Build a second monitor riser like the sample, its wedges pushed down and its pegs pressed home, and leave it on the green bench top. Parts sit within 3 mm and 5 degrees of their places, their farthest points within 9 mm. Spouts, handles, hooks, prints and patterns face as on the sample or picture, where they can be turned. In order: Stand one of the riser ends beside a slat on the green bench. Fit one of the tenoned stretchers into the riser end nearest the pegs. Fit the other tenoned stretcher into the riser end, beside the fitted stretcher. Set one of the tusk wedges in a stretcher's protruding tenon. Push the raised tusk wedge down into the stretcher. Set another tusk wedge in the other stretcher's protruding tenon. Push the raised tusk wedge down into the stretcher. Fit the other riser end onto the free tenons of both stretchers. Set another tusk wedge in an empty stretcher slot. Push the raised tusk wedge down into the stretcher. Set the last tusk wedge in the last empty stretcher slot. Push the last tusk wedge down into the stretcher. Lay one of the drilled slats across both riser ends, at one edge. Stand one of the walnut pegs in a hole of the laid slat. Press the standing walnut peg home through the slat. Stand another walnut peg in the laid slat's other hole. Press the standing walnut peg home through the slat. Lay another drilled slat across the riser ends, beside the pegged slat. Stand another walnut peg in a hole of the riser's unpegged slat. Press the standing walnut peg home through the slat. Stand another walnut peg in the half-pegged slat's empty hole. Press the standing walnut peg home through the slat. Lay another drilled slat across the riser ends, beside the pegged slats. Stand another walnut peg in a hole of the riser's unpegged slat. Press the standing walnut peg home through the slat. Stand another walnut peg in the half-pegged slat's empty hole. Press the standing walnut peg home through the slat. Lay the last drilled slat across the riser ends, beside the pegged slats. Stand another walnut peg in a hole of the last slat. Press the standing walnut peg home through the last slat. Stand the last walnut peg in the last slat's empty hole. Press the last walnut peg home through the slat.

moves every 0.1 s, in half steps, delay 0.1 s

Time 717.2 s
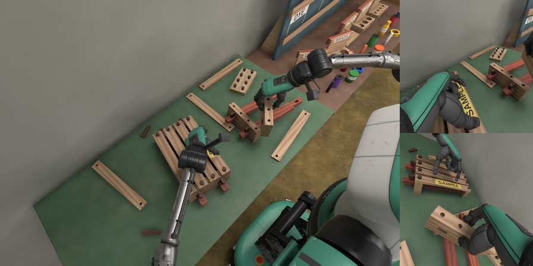C559 R556662378500600500401500512022t515527624i524564626m506565625r490543556l478541551e662627382 L505674348543587524542505409054t515500624i515406625m506457574r490460566l479461559e478629228

R574516575501472498500 L569518581505486485500e498510589
R574518575500472500500 L567520580504486486500e505518592
R572520574500474500500 L569520581505488485500e511526593
R573524572503474499500 L560530573504488486500e516534582
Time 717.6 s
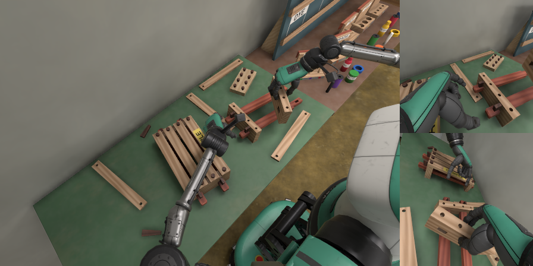C559 R572666394499600500400499492022t515527624i524564626m506565625r490543556l478541551e675629375 L520678367550581531551502414054t515500624i515406625m506457574r490460566l479461559e477632248

R571526571503474499500 L547544556502490490500e519540565
R571526571501474498500 L532552536502494495500e517540545
R572528569501474498500 L518558519e513538525
R572530569501474498500 L507544508
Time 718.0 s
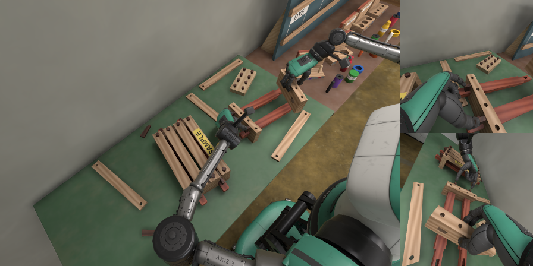C559 R588672410499600500404500473022t515527624i524564626m506565625r490543556l478541551e678630371 L530688378553577534555499416054t515500624i515406625m506457574r490460566l479461559e481639263

R571528571501474498500 L501528498
R570530573501474498500 L501520498t498500500i498502500
R570532573501474498500 Lt496500500i497503500
R559534564501476498500t504529489i497482494m500487495 Lt495500501
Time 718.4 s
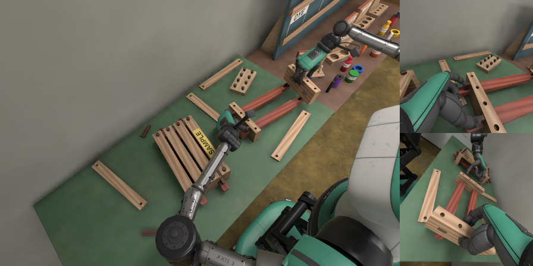C559 R604679425499600501411500455022t515527624i524564626m506565625r490543556l478541551e676631374 L531690378553577536555501416055t518501624i517404625m506457574r490460566l479461559e482642264

R545538551501480498500 Li496504501
R522542529501486498500 Lt494500501i496504501
R497542507 Lt494500500i496505501
R488530497 Lt494500499i496505500
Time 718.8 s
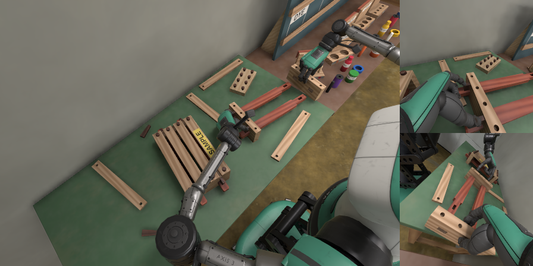C559 R612688434500600501417500444022t515527624i523564626m506565625r490543556l478541551e669633378 L531689378553576536555501416055t518501625i516404626m506457574r490460566l479461559e482642264

R493512497 Lt493499499i496505500
Lt493499499i496505500
Lt493499499
Lt493499499i496506500
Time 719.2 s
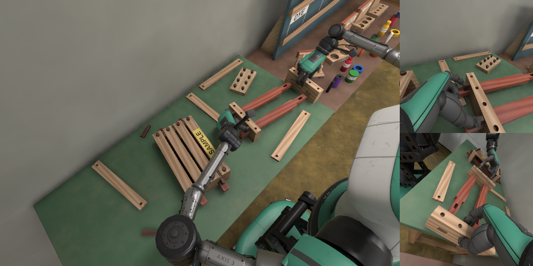C559 R611691433500600501417501444022t515527624i523564626m506565625r490543556l478541551e669634378 L531689378553576536555501416055t517501624i515404625m506457574r490460566l479461559e482642264

hold
Lt493499500
R496498505 Lt493499500
hold
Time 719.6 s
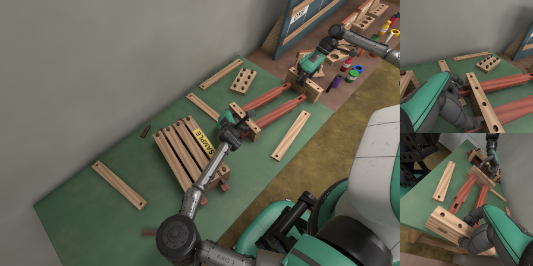C559 R611691433500600501417501444022t515527624i523564626m506565625r490543556l478541551e669634378 L531689378553576536555501417055t516501624i514405625m506457574r490460566l479461559e482642264

Lt492498500i497506501
hold
hold
L494528495495500498500i498506500
L490536493496500494500
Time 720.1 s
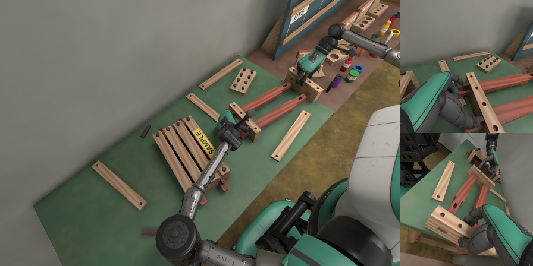C559 R610690433500600501417501444022t515527624i523564626m506565625r490543556l478541551e669634378 L531689378553576536555501416055t515501624i514405626m506457574r490460566l479461559e482642264

L488544492497500492500t493498500i498506500
L489550495494500493500
L491554496494502493500
L494558495493502492500t491496500
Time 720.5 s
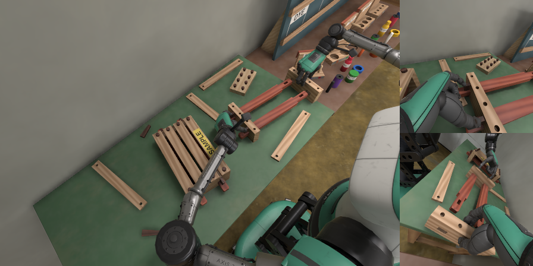C559 R610690433500600501417501444022t515527624i523564626m506565625r490543556l478541551e668634378 L529690378556573538555502416056t517502624i516406625m506457574r490460566l479461559e482644262

L499558497i495506501
L502542501t491496500i495507501
L506528501t499498500i498505501
L501506498t506501500i502498500
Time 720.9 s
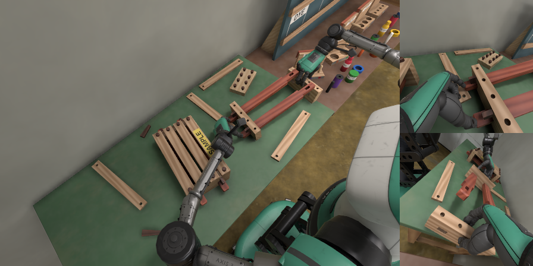C559 R610691433500600501417501444022t515527624i523564626m506565625r490543556l478541551e669634378 L528698377559572536554498416052t509500624i513409626m506457574r490460566l479461559e482648261

L499502497t507502500i503495500
L499504497
hold
Li500499499
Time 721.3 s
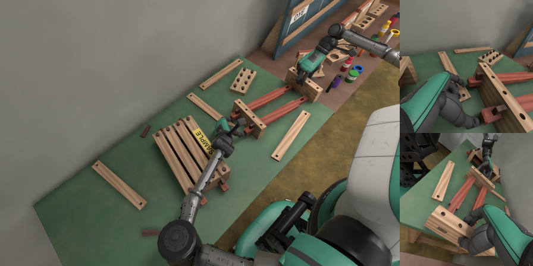C559 R610690434500600501417501444022t516527624i523564626m506565625r490543556l478541551e669634378 L529700377559572536554497416053t514500625i515407626m506457574r490460566l479461559e482648262

Lt501500500
hold
hold
L498500499
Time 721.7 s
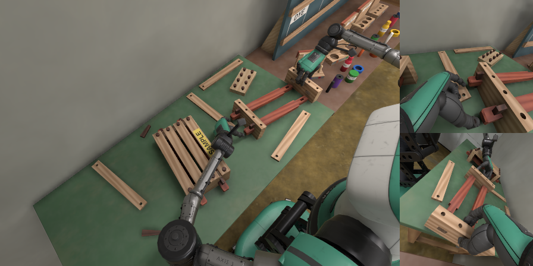C559 R610691434500600501417501444022t516527624i523564626m506565625r490543556l478541551e669634378 L529700377559572535554497416054t515500625i515406625m506457574r490460566l479461559e482648261

hold
L500504500
L501506498
L501506498
hold
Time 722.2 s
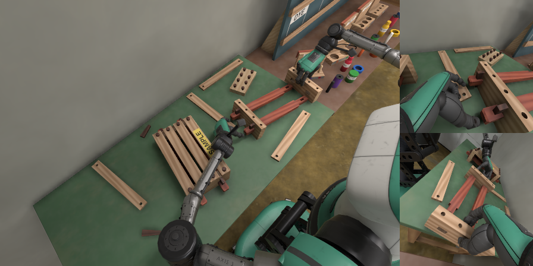C559 R610691434500600501417501444022t516527624i523564626m506565625r490543556l478541551e669634378 L529701377559572535554497416054t515500625i515406625m506457574r490460566l479461559e482648261

hold
hold
L500504500
L500506500
L500508500
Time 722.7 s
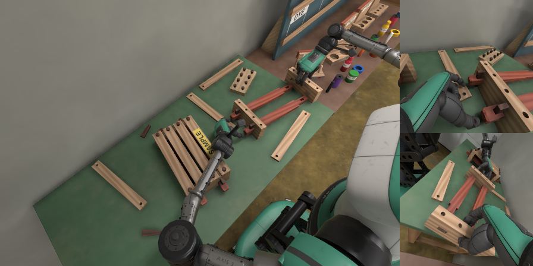C559 R610691434500600501417501444022t516527624i523564626m506565625r490543556l478541551e669634378 L529702377559572535554497416054t515500625i515406625m506457574r490460566l479461559e483649262

L498506499
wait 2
L501500498
hold
Rt502529489
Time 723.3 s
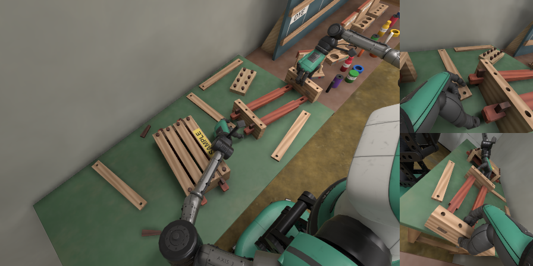C559 R610691434500600501417501444022t516527624i523564626m506565625r490543556l478541551e669634378 L529703377559572535554497416054t515500625i515406625m506457574r490460566l479461559e483649262

L500502500
L500506500
L501508498
L501508498
hold
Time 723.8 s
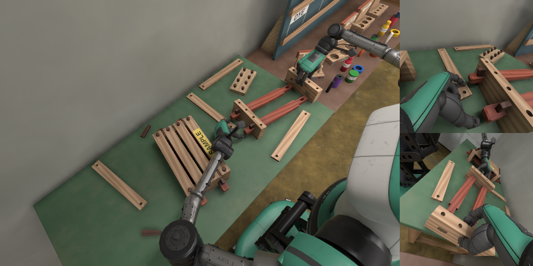C559 R610691434500600501417501444022t515527624i523564626m506565625r490543556l478541551e669634378 L529704377559572535554497416054t515500625i515406625m506457574r490460566l479461559e483650262

hold
L500504500
L498506499
L498508499i500500501
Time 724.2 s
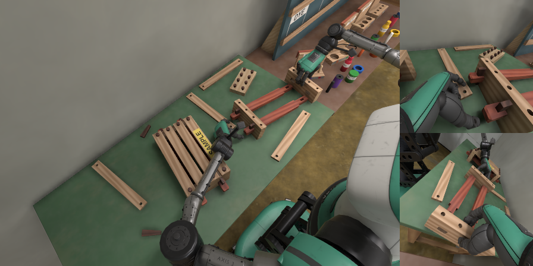C559 R610691434500600501417501444022t515527624i523564626m506565625r490543556l478541551e669634378 L529704377559572536554498416054t515500625i515406625m506457574r490460566l479461559e483651262

L501510498
L501512498
L500514500i498501500
hold
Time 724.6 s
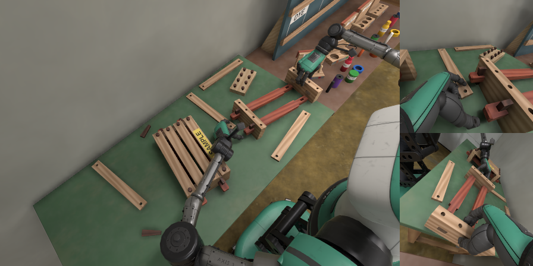C559 R610690433500600501417501444022t515527624i523564626m506565625r490543556l478541551e669634378 L528705377559572537554499416054t515500625i517406626m506457574r490460566l479461559e483651261

Li496500499
L503512499
hold
Li495500499
L503514499
L500518500e500494509
L500520500i495501500
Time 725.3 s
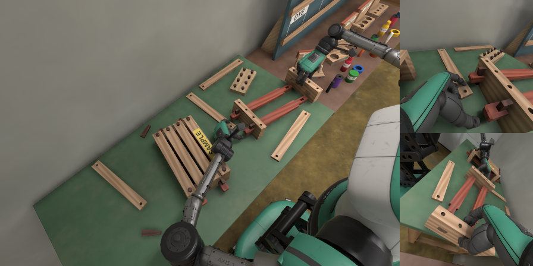C559 R610690433500600501417501444022t515527624i523564626m506565625r490543556l478541551e669634378 L529705377559572537554499416054t515500625i516405625m506457574r490460566l479461559e483652261

L501522498
L501524498
L501526498
Li494501499
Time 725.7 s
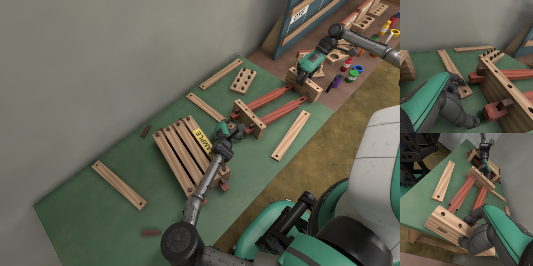C559 R610690433500600501417501444022t515527624i523564626m506565625r490543556l478541551e669634378 L528705377558572538554501416054t515500625i516406626m506457574r490460566l479461559e483652261

hold
hold
hold
L501528498i493501500
L501530498
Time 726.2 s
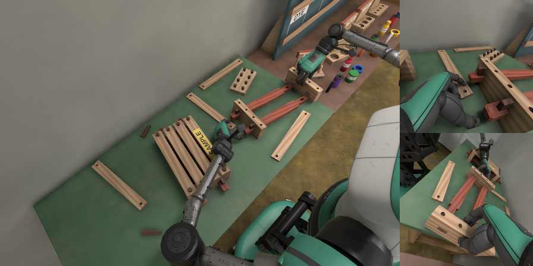C559 R610690433500600501417501444022t515527624i523564626m506565625r490543556l478541551e669634378 L528705377558572538554501416054t515500625i516406625m506457574r490460566l479461559e483652261

L501532498
L501534498
L500538500i492501499
hold
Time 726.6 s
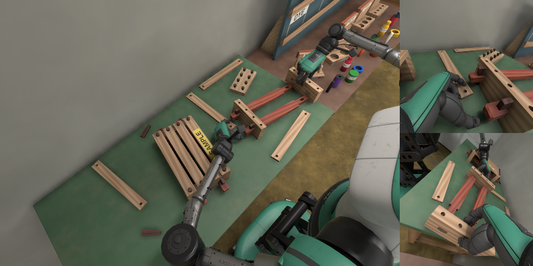C559 R610690433500600501417501444022t515527624i523564626m506565625r490543556l478541551e669634378 L528705377558571539554502416054t515500625i516406626m506457574r490460566l479461559e484653261

hold
L501542498
L501544498i491500499
L503546499
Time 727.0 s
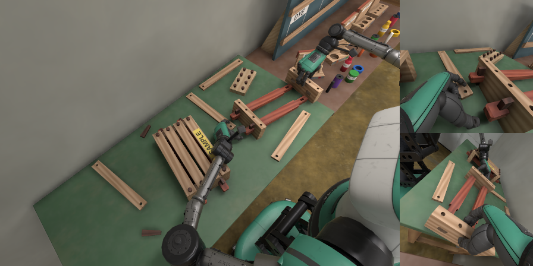C559 R610690433500600501417501444022t515527624i523564626m506565625r490543556l478541551e669634378 L528705377558571540554504416053t515500625i517406626m506457574r490460566l479461559e484654260

L502548501
L502550501
L503552499i490499498
Li489499498
